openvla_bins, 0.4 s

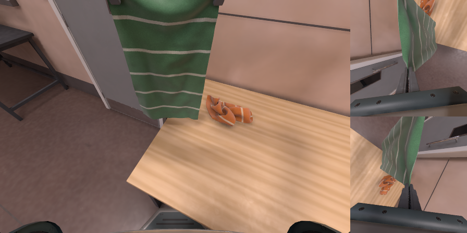R 110 -299 354, 0 8 100, 0 -100 8, 3. L -152 -301 353, 0 8 100, 0 100 -8, 4. Base. Head 0 50. Camera 1434, 0 -64 -77

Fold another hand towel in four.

125 127 129 128 128 128 3 125 128 129 128 128 128 0 120 111 122 128 128
